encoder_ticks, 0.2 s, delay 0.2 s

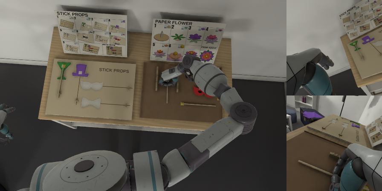R joints 98 68 -105 89 130 -60 -74, 573 -398 4, -27 4 -96, 18 98 -1, 0, tips 24 47 133, 27 68 135, 9 54 89. L joints 67 124 -59 144 70 -35 44, 403 465 271, 0 0 -100, -100 0 0, 119, tips 21 14 152, 30 -130 154, 6 -130 154. Torso joints 480. Base. Camera 162 -167 1504, 23 -4 -97, -13 -99 1
3168,2824,856,3062,3524,1362,1203,0,24,47,133,27,68,135,9,54,89,2811,3454,1378,3684,2842,1654,2545,119,21,14,152,30,-130,154,6,-130,154,480,0,0,2048

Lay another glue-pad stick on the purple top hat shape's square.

3180,2835,865,3077,3517,1349,1220,0,24,50,132,27,65,134,9,54,86,2811,3454,1378,3684,2842,1654,2545,119,21,14,152,30,-130,154,6,-130,154,480,0,0,2048
